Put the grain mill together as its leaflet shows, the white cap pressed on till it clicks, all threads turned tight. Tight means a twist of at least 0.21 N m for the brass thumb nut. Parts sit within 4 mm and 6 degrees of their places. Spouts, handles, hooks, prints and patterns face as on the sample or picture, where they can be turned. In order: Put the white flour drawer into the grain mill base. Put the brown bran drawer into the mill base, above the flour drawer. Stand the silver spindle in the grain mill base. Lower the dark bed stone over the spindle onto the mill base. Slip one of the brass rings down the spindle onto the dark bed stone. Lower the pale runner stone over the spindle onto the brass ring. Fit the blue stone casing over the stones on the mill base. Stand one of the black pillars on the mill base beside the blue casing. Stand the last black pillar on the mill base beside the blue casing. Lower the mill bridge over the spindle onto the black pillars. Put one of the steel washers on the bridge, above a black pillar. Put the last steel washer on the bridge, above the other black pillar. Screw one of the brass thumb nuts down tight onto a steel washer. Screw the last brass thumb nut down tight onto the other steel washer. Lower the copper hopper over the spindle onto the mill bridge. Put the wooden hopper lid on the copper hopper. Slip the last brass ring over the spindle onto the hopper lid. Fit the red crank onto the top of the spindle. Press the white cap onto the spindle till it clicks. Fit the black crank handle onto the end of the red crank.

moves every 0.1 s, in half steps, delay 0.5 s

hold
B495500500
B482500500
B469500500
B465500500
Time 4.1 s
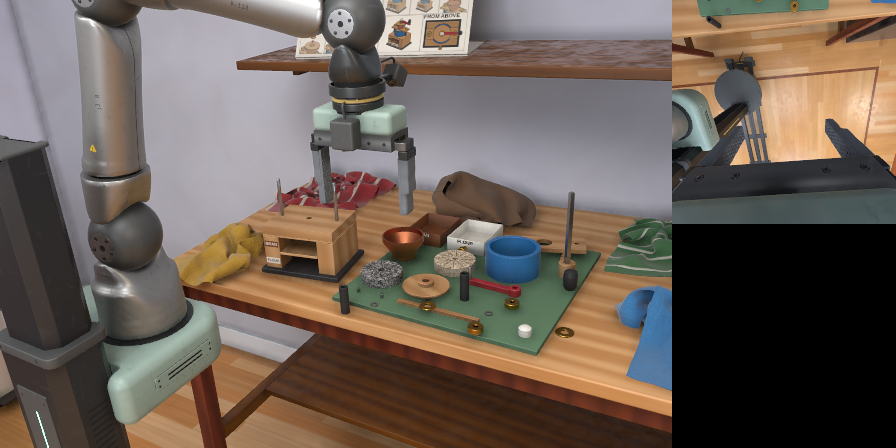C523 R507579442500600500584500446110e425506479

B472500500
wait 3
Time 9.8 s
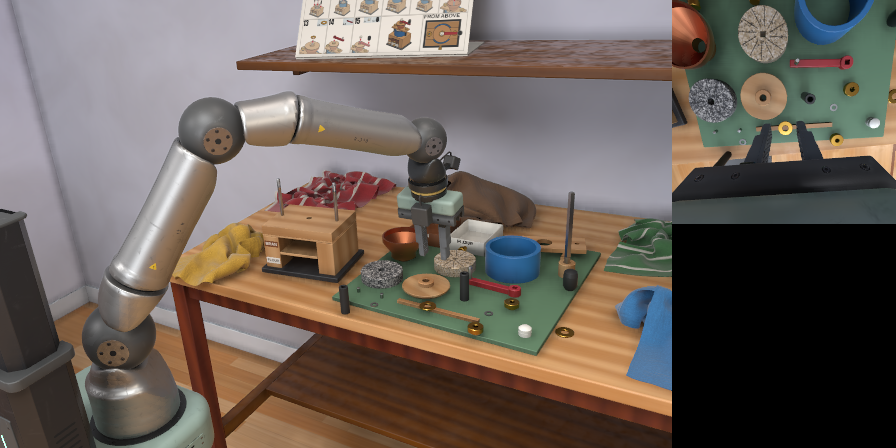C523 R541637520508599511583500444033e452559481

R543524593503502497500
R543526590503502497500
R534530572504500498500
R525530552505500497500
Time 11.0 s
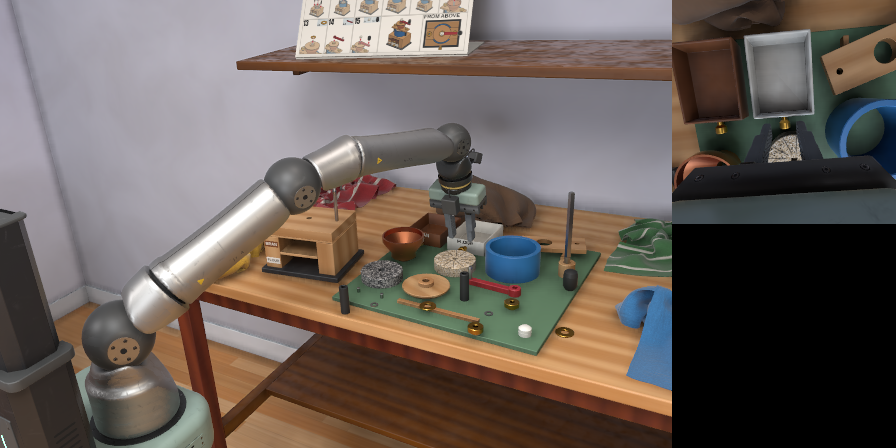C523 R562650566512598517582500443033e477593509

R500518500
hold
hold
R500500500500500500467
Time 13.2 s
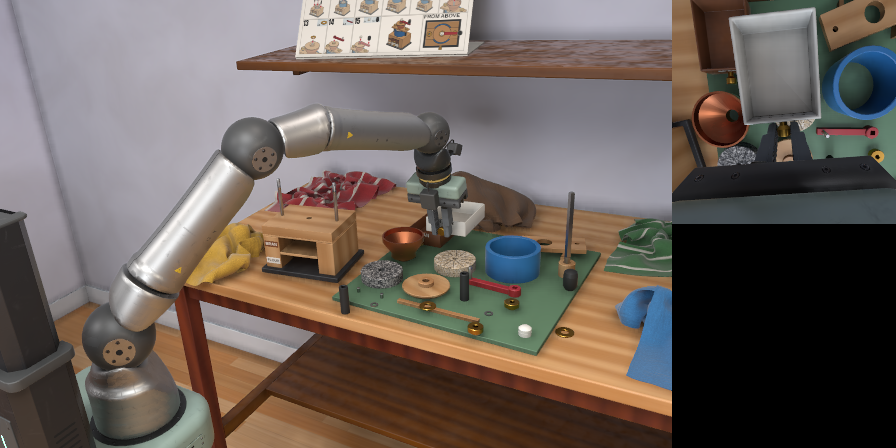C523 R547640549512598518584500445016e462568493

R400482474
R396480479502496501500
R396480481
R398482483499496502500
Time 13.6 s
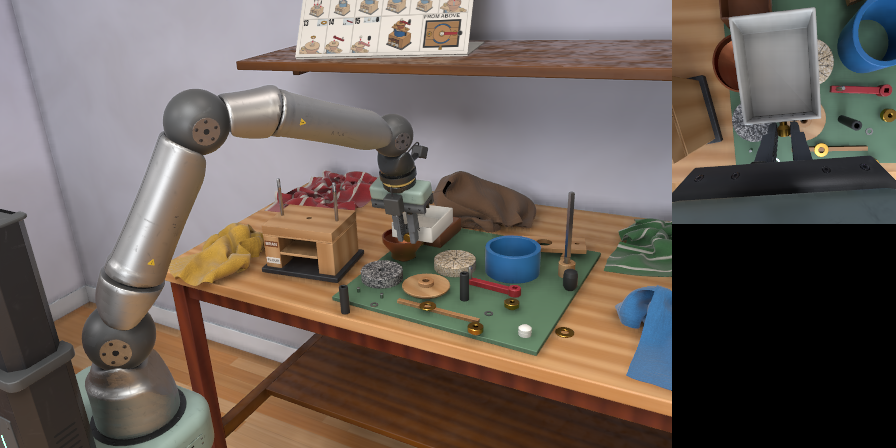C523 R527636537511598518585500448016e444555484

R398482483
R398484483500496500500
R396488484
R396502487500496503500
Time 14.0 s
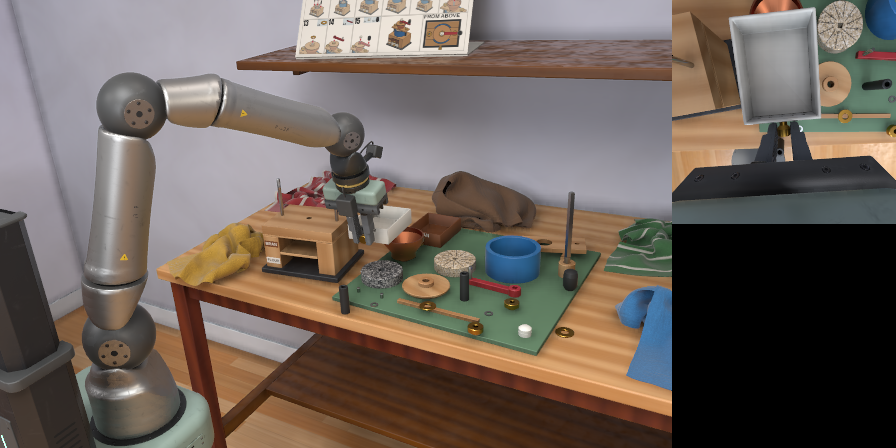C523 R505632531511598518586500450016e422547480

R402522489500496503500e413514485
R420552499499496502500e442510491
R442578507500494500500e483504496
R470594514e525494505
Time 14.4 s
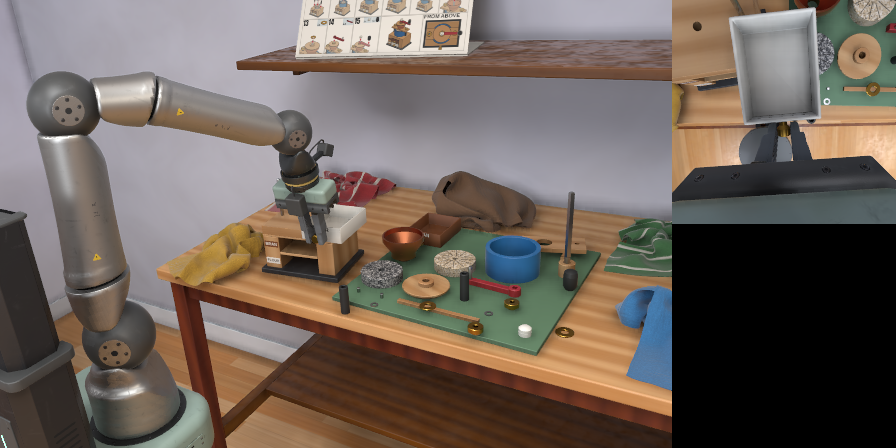C523 R482628527511598518588499452016e399544476

R489598517500496500500e558488514
R503584515e567490516
R505562512
R502532507
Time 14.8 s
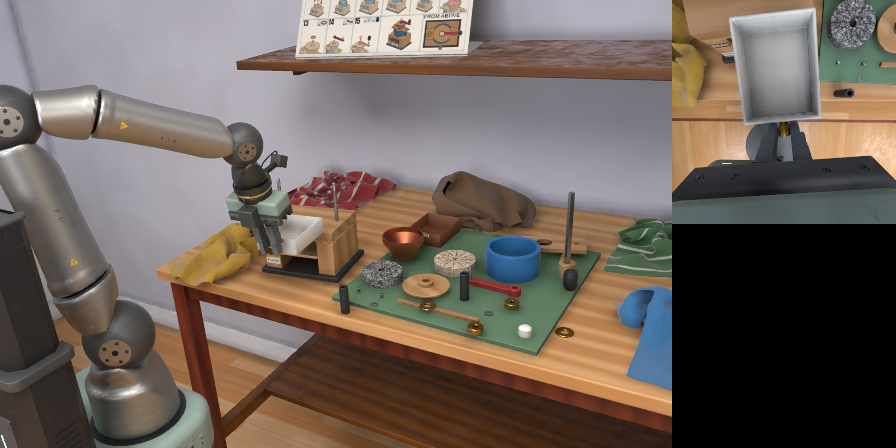C523 R461633525510598518589500454016e380547473

R500510503
hold
hold
R503498503502498501500
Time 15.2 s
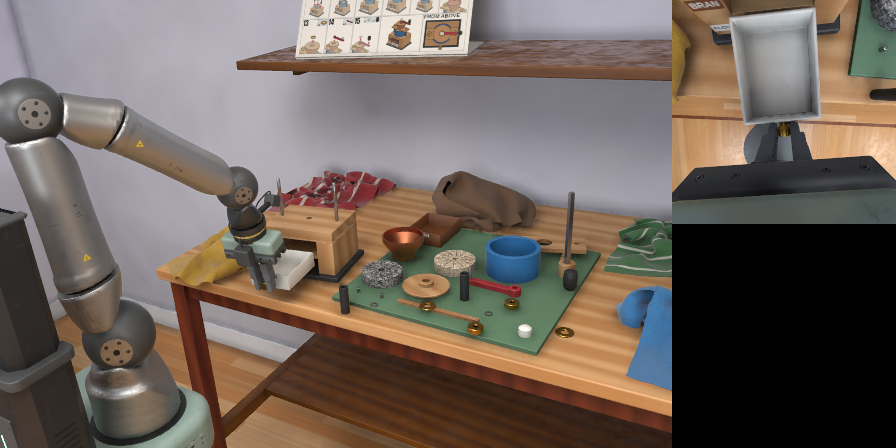C523 R457654528509598518590500457016e390545475

R505498507
R507498511
R507498514
R507500516
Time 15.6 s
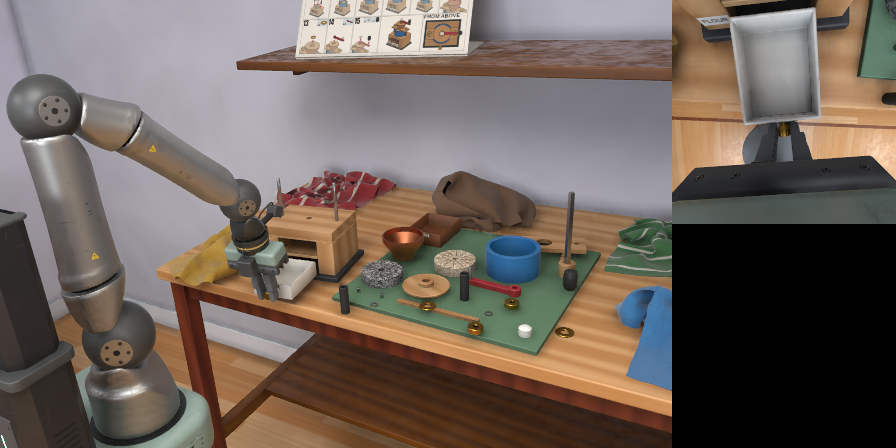C523 R458658529509598518590500457016e395545477

R508500519
R511500525
R514500530
R518500541
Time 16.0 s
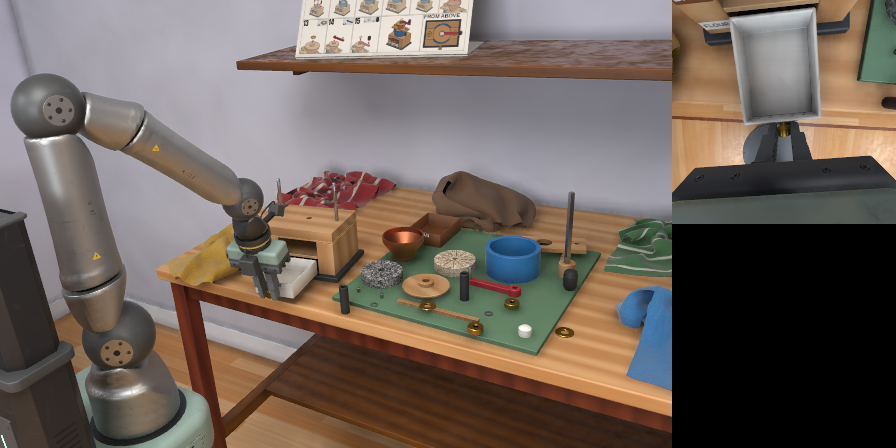C523 R458658530508598519591500458016e396545477

R525500552
R528500557
R527500559
R524500553
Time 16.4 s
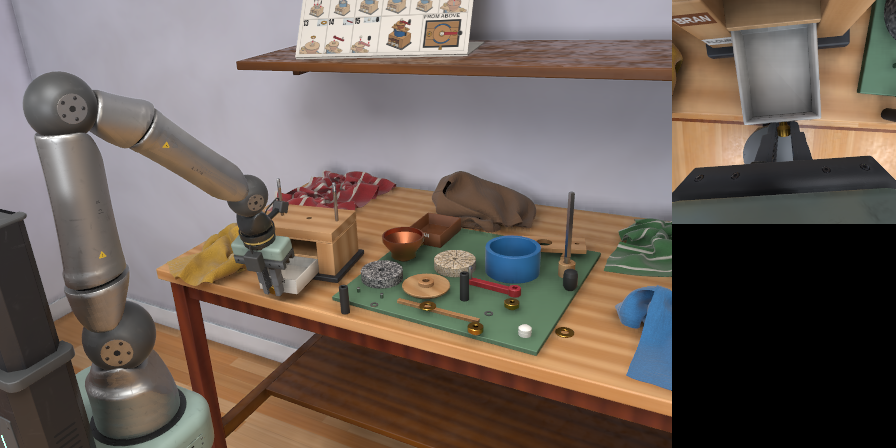C523 R460658535508598519591500458016e401545478

R520500545
R514500533
R509500520
R505500509
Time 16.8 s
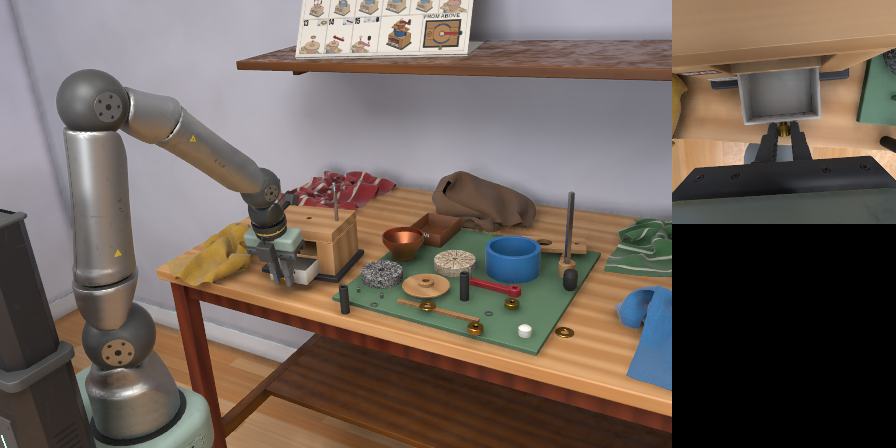C523 R466658545508598519591500458016e412545482

hold
hold
R500500500500500500510
R500500500500500500507
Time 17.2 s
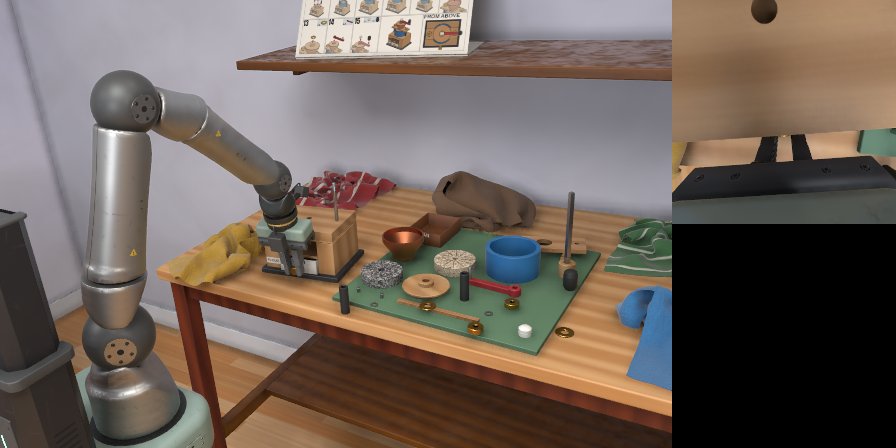C523 R470658555508598519591500458016e422547486

hold
hold
hold
hold
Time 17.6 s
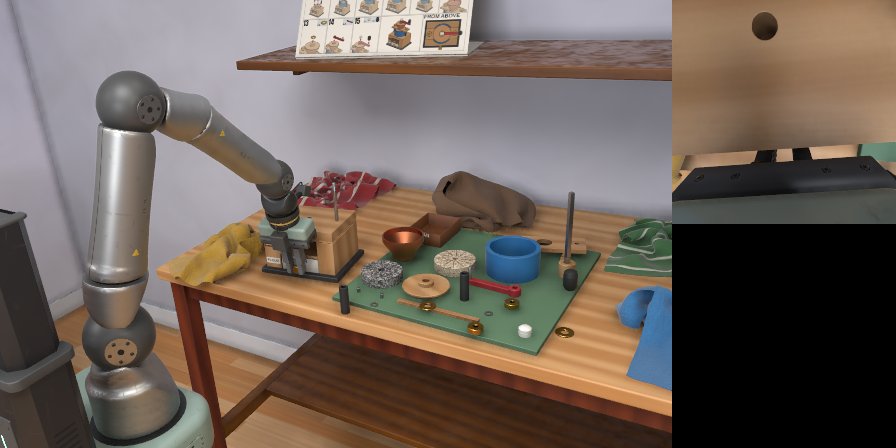C523 R471658556508598519591500458016e423547486

R493474486
R488448474500502500500
R491422480497504500500
R504410493495504503500
R526410493495504503500
R552422491495504503510
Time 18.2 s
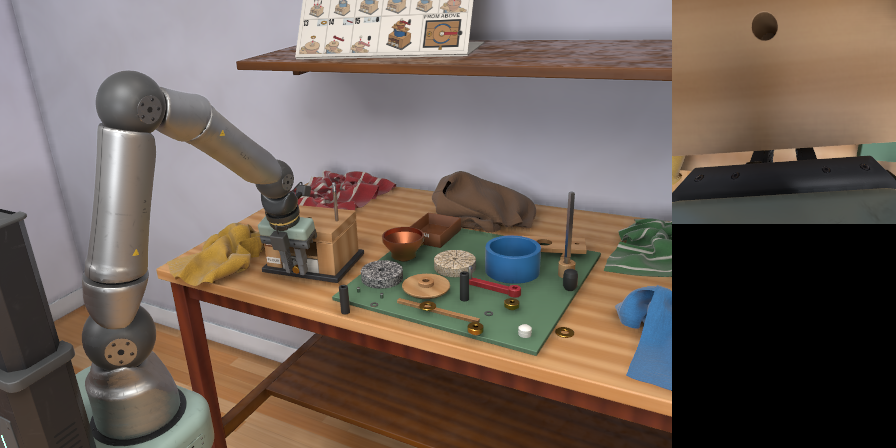C523 R471658556508598519591501458023e423547486

R577448491495506503500
R594472492495506503500
R600488505495504503500
R599494522495504503500e600526523
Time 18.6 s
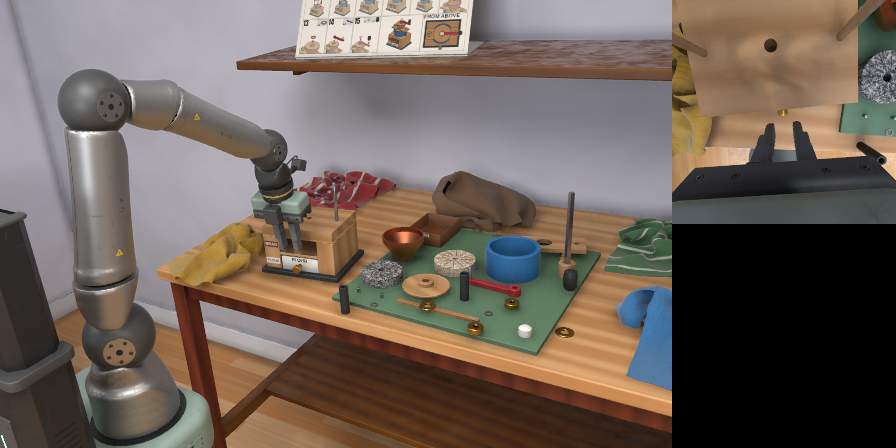C523 R470640552508598517590500456023e411545481

R596496538496504502500e604534529
R594496544496504502500
R587496551497504500500
R586500556497504500500
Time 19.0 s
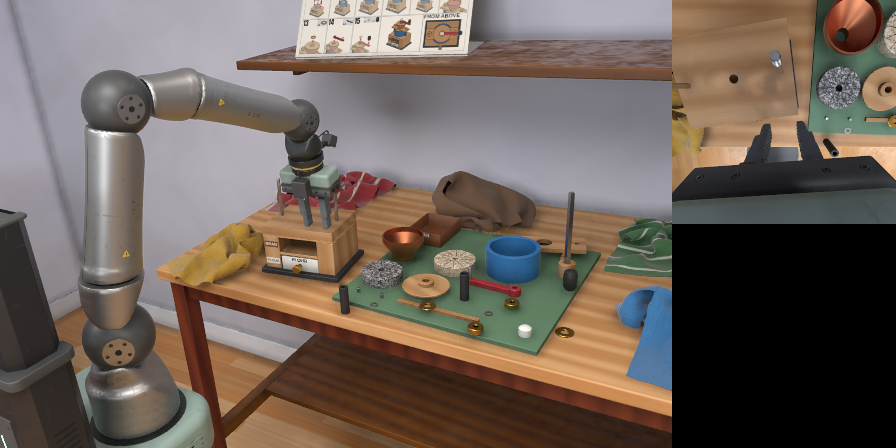C523 R488630550506599512588501452033e419546483

R585502557496504502500
R584508559496504502500
R581522556496504502500
R574540551494506501500
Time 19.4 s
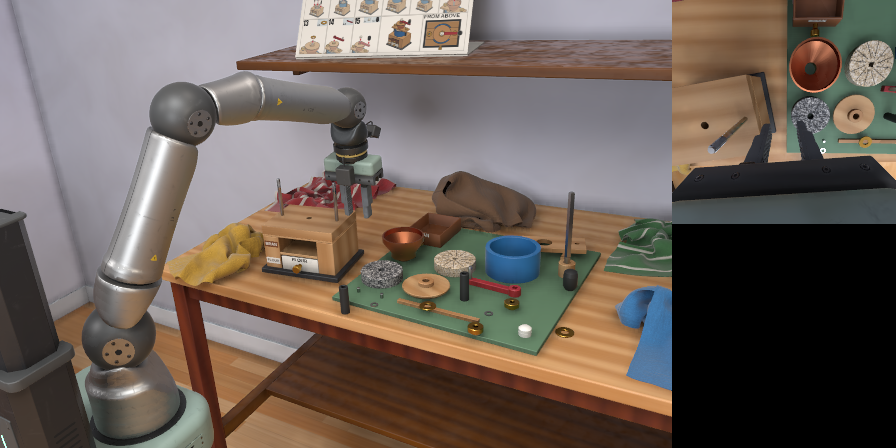C523 R508629559504600509586501450033e441554489

R561562543494506501500
R544576531496504502500
R527576517497504500500
R512564507497504500500
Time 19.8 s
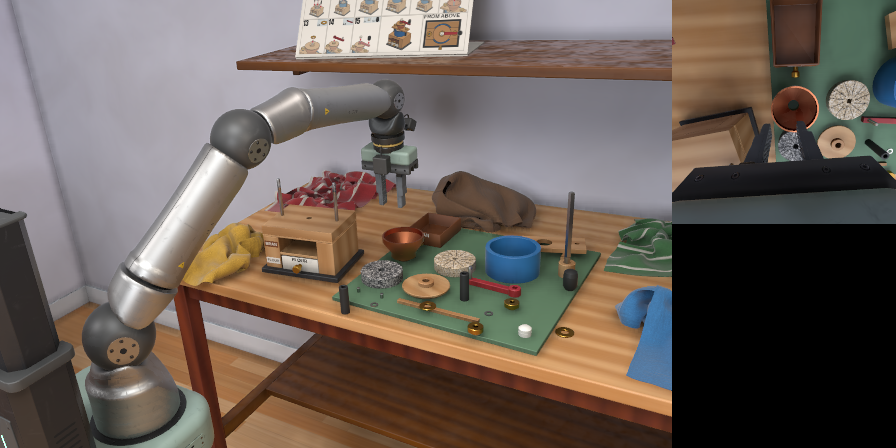C523 R527630571502600505585501447033e459569503

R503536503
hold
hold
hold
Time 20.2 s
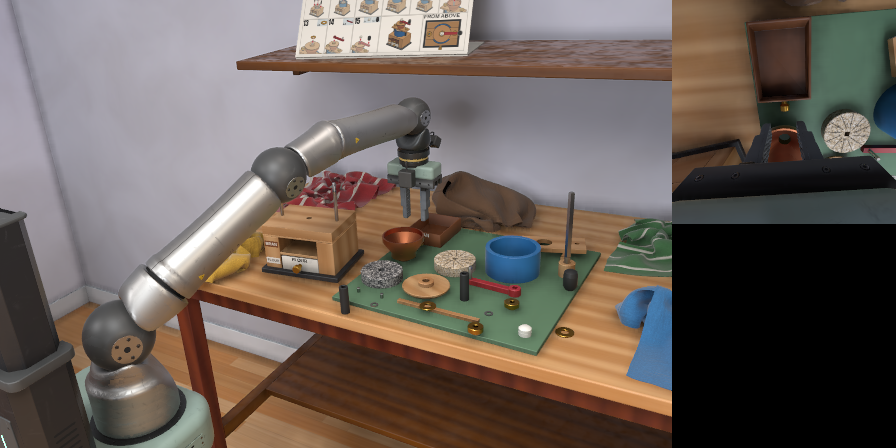C523 R539644579500600501583501444033e471590517

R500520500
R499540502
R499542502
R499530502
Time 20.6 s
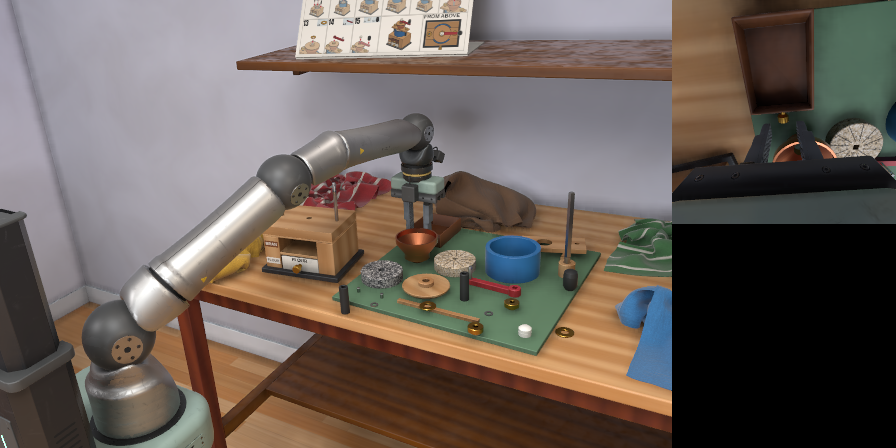C523 R540651579500600500582500442033e473594519

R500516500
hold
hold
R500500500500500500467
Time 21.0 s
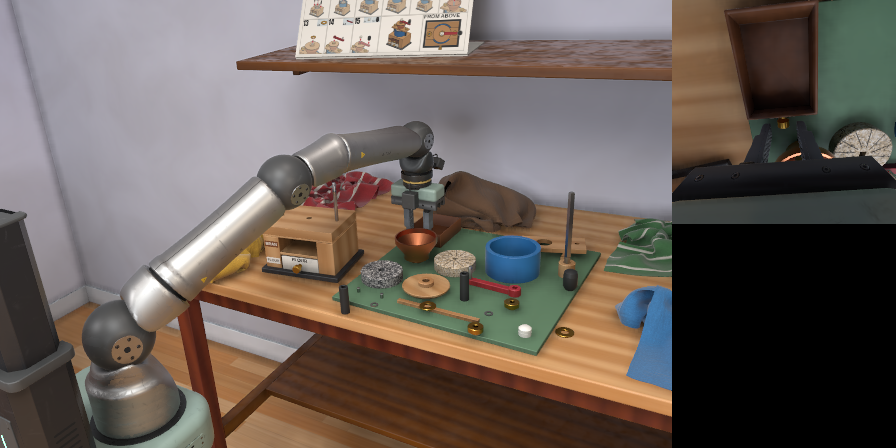C523 R540656580500600500582500442033e473594519

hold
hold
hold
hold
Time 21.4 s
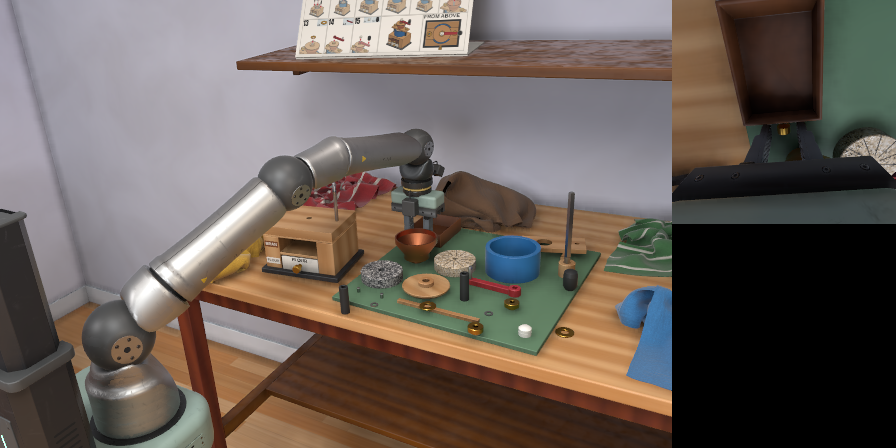C523 R540659580500600500582500442033e473595518

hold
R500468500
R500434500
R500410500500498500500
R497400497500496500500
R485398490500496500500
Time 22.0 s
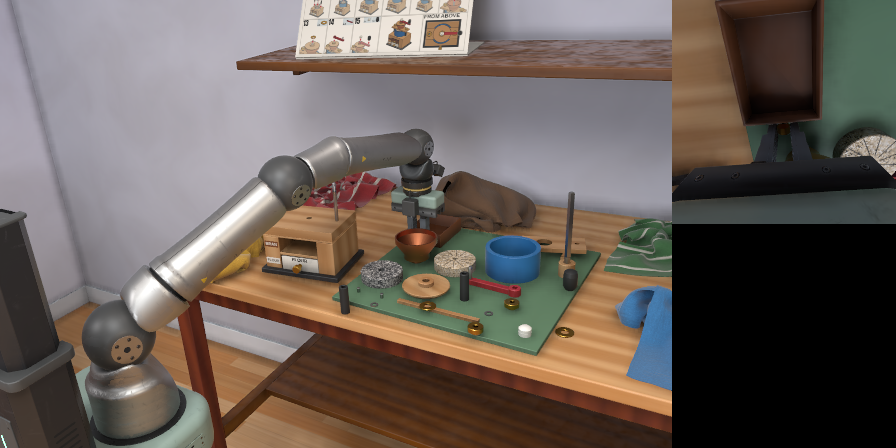C523 R540659580500600500582500442016e473594518

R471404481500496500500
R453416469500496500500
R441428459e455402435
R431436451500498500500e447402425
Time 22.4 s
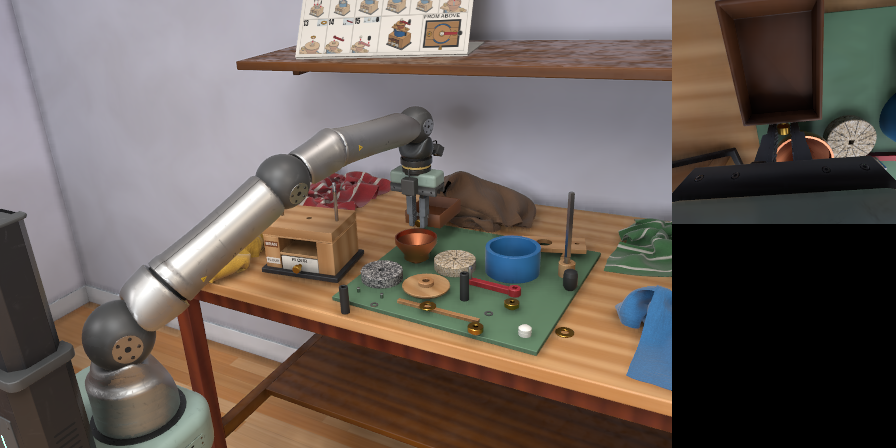C523 R540644580500600500582500443016e472594520

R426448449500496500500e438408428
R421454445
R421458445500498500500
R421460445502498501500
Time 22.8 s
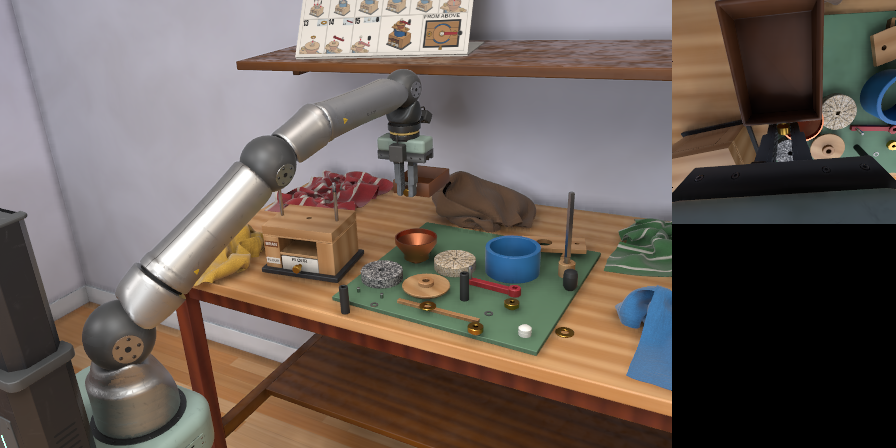C523 R532625574500600500584500446016e467584516

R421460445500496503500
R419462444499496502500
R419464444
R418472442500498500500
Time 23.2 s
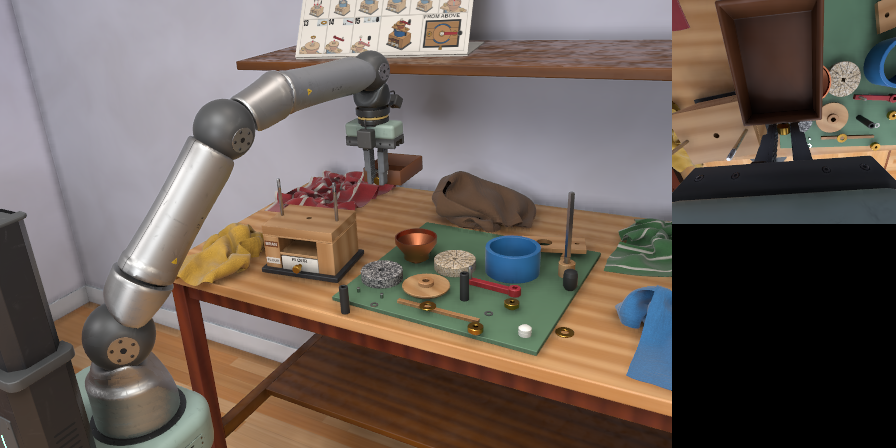C523 R515613563501600500585499447016e453564501

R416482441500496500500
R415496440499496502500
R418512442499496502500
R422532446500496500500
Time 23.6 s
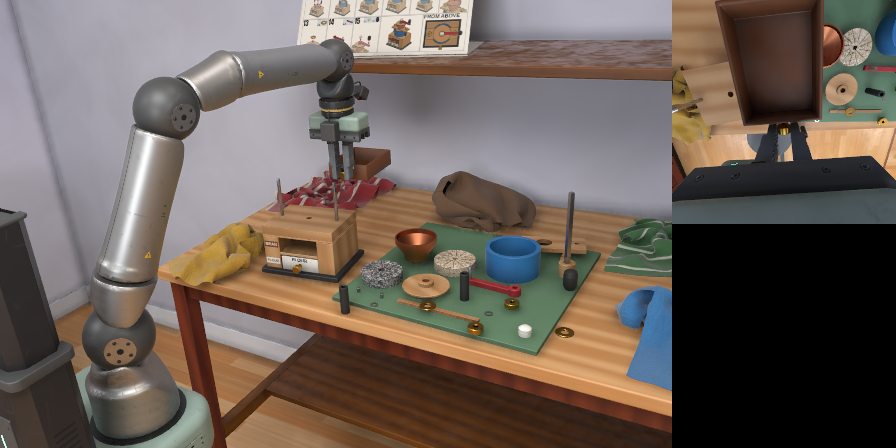C523 R497605551500600500586500450016e435551489

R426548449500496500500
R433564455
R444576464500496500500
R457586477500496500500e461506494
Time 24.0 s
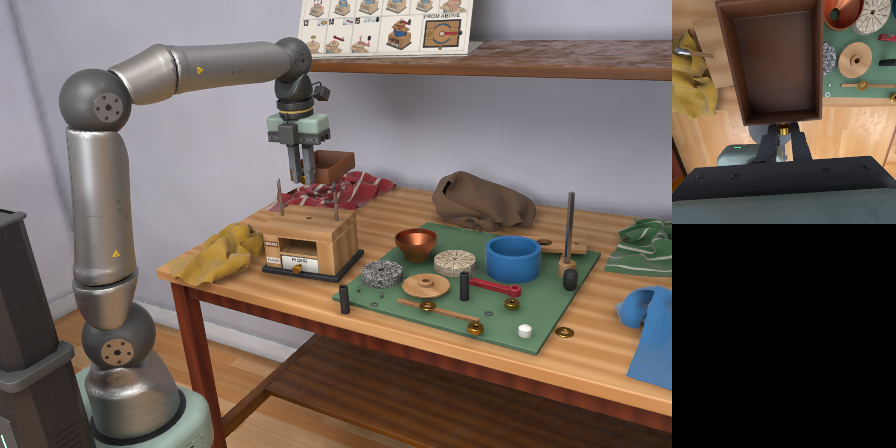C523 R479603538500600500588500452016e412545480

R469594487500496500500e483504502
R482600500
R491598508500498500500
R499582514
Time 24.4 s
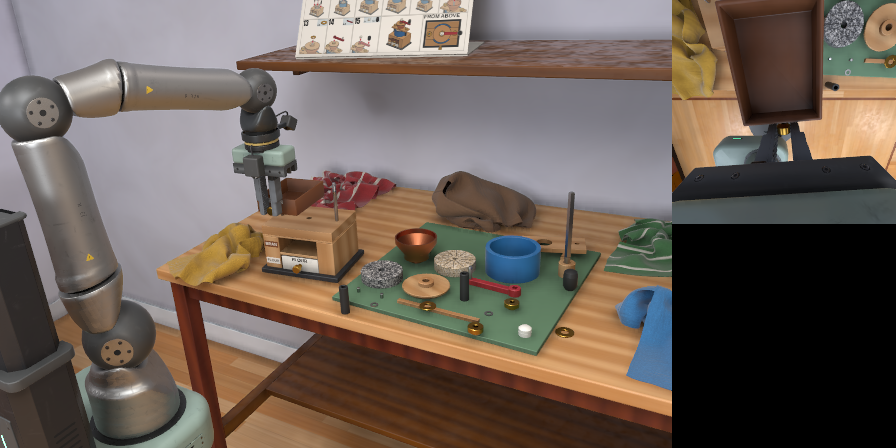C523 R463615527500600500589500454016e392545475

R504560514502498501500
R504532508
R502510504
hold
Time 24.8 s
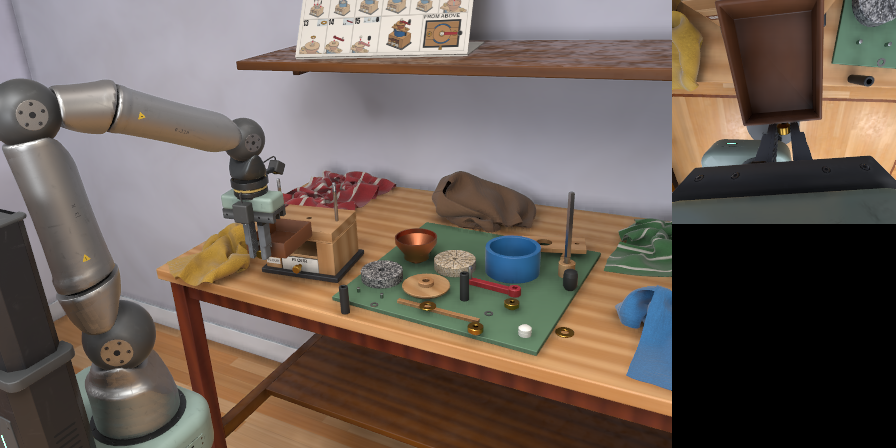C523 R457636526500600500590500456016e388545475

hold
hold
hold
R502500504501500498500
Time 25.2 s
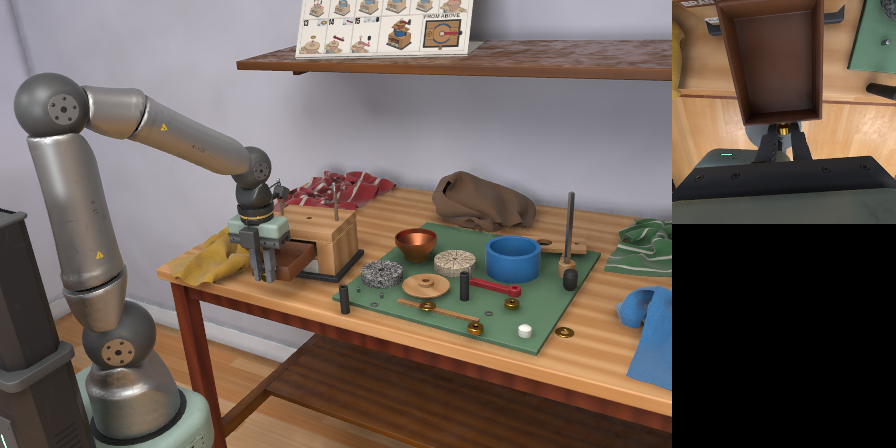C523 R457647528499600500590501457016e397545477

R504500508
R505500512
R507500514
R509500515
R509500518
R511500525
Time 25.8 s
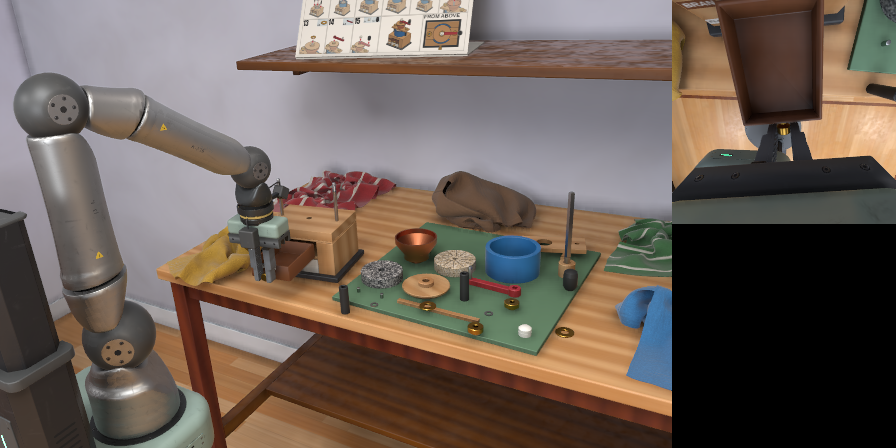C523 R457647528500600500590500457016e397545477

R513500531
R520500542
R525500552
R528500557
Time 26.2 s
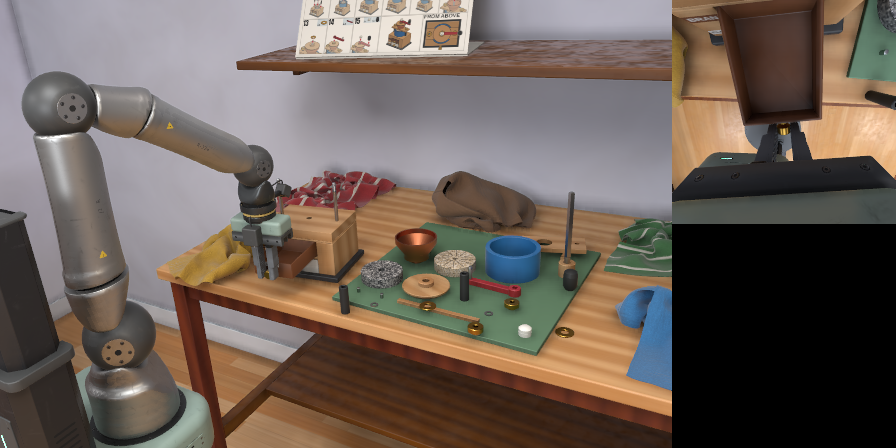C523 R459647531500600500590500457016e400544478

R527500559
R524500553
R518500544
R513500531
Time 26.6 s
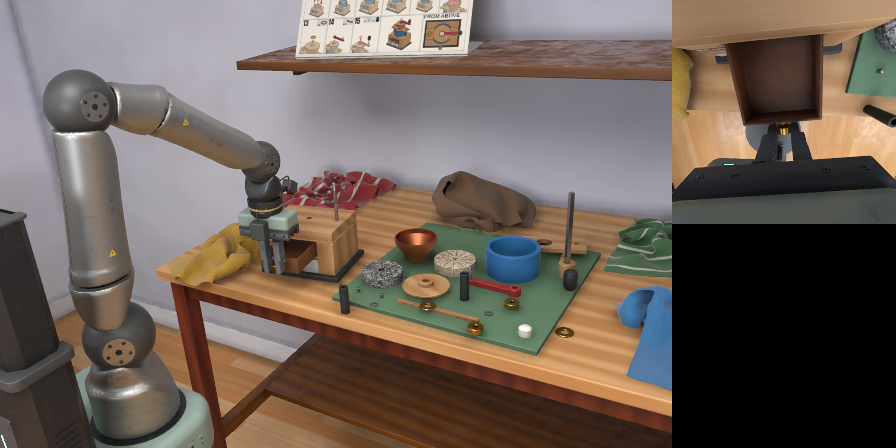C523 R462647538500600500590500457016e408545480

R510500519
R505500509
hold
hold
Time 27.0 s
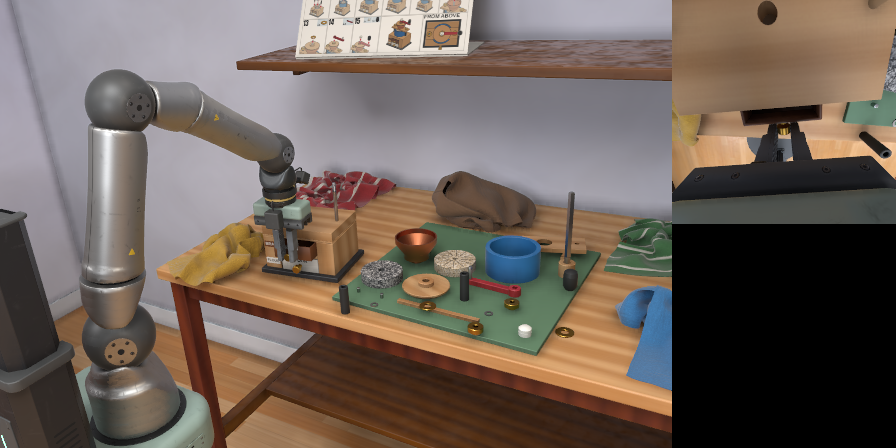C523 R468648550500600500590500457016e420547486

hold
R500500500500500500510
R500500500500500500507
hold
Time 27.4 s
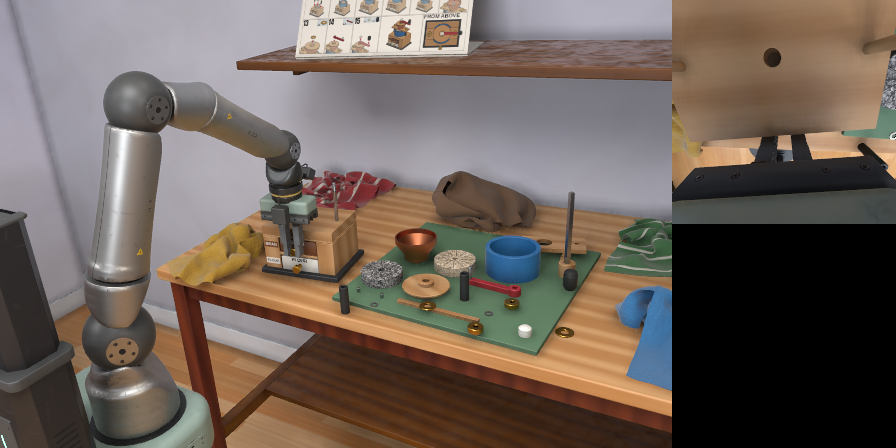C523 R470648555500600500591500457016e425548488

hold
hold
hold
R500496500
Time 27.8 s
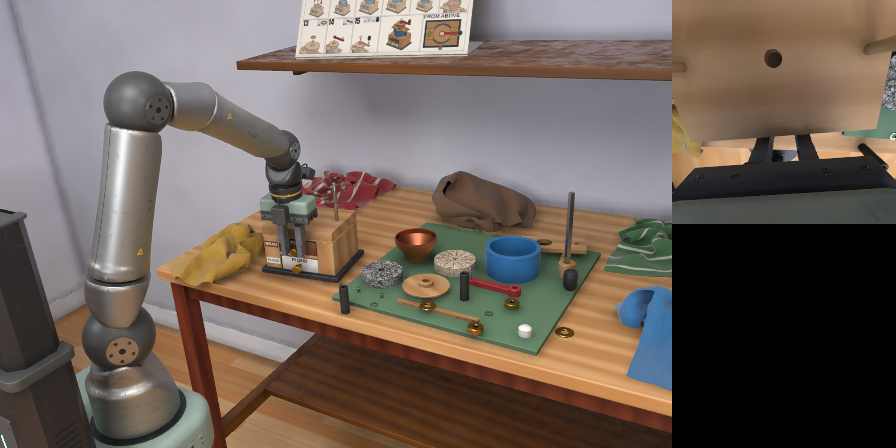C523 R470648555500600500591500457026e425548488

R500488500e504490498
R500476500e505476497
R501466498e503464500
R500456500e500458500
R500448500e496456499
R500452500e497458500
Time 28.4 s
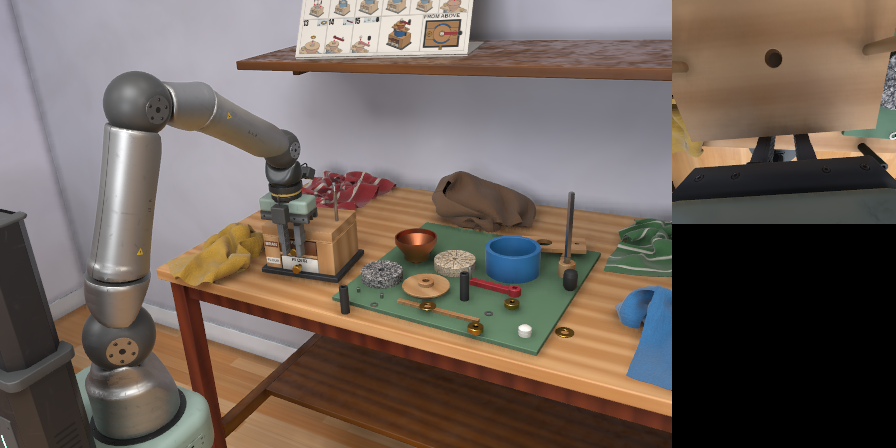C523 R470647555500600501591500457023e425548488

R500456500e498460499
R500462500e500460500
R500462500e502460501
R500460500e502460501
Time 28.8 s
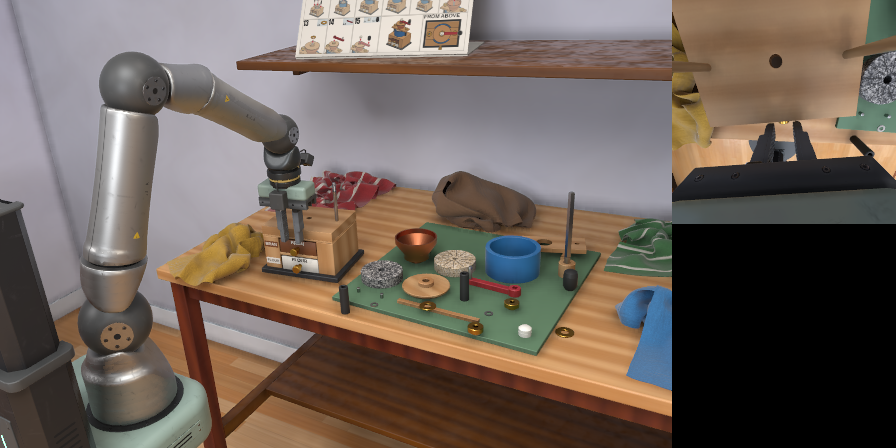C523 R470638555500600501591500457023e425541487

R500458500e500460500
R500460500e500460500
R500462500e502460501
R500460500e502460501
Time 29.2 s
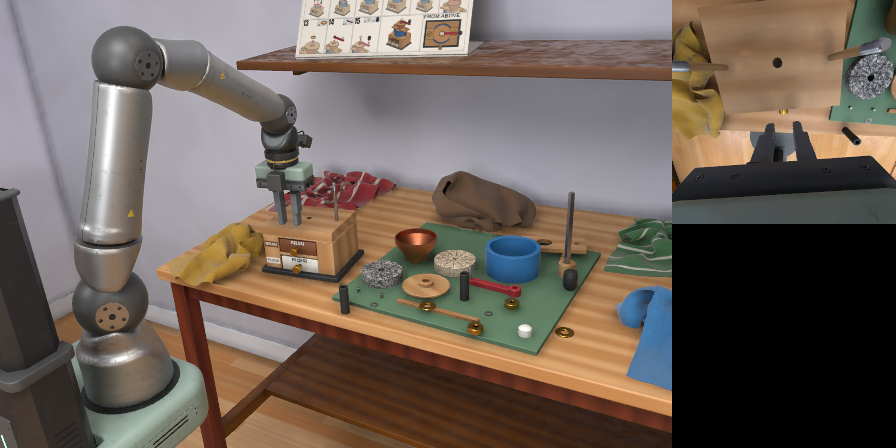C523 R470629555500600501591500457023e424532487

R500460500e502460501
R500460500e500460500
R500460500e500460500
R500464500e503460503
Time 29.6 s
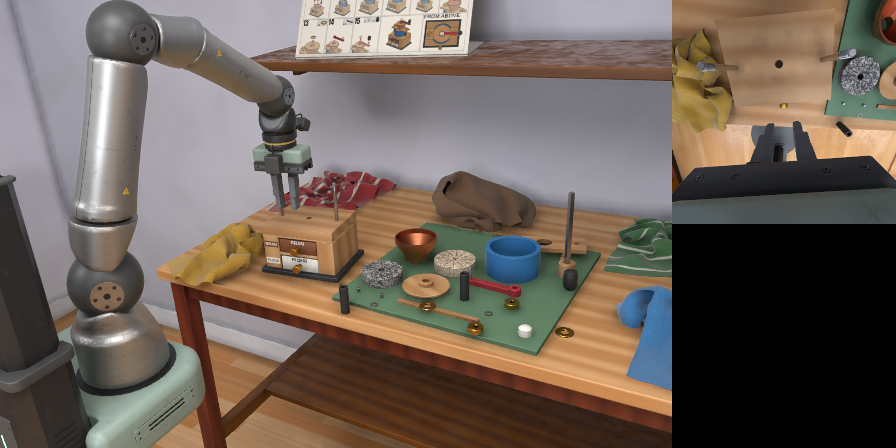C523 R470620555500600501590500457023e424523487

R500476500e507464504
R500490500
hold
hold
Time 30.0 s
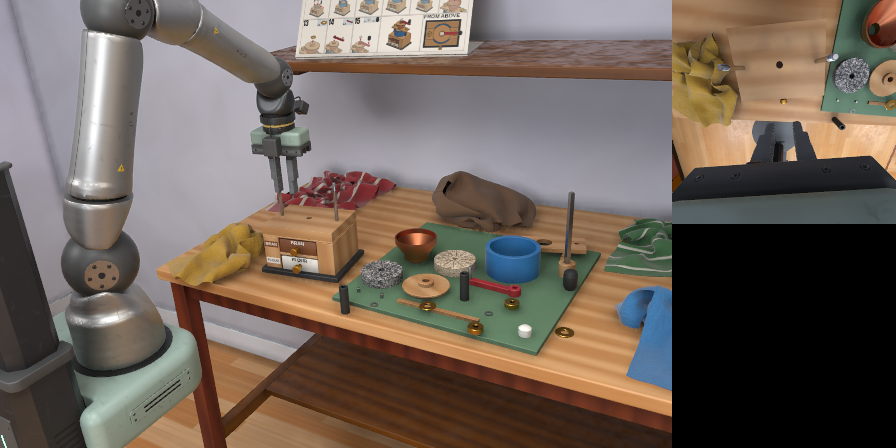C523 R470611555500600501591500457023e424514487

hold
hold
B503500500
B512500500
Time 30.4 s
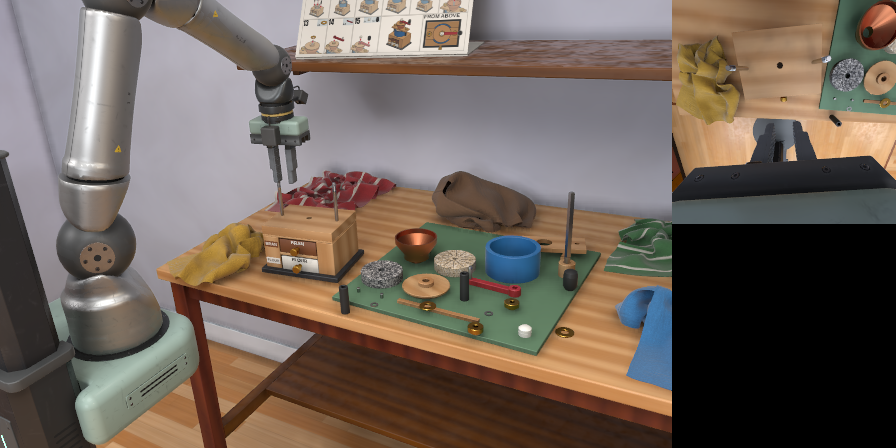C523 R470607555500600501590500457023e425507488

B527500500
B541500500
B551500500
B555500500
B554500500
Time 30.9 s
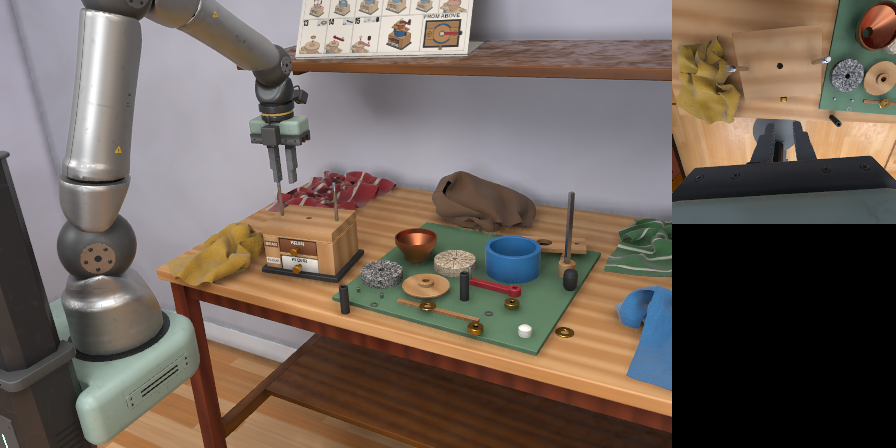C523 R471606556500600501591500457023e425507488

B548500499
B538500499
B524500500
hold
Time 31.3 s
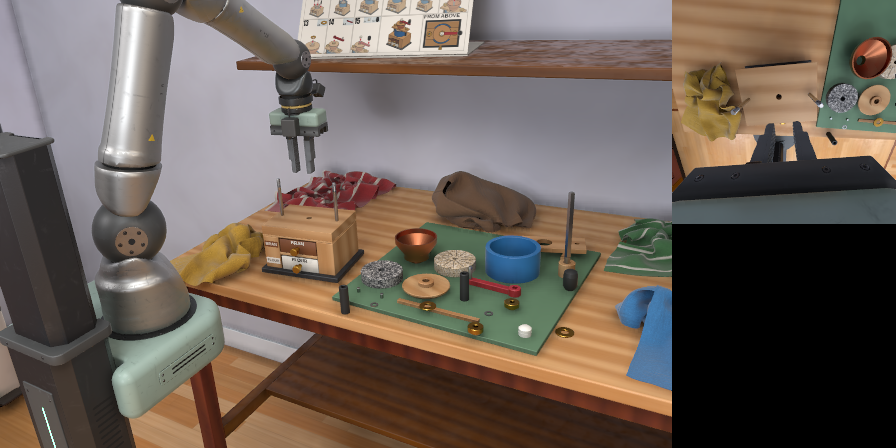C523 R481606572500600501591500457023e434507501

hold
hold
hold
hold
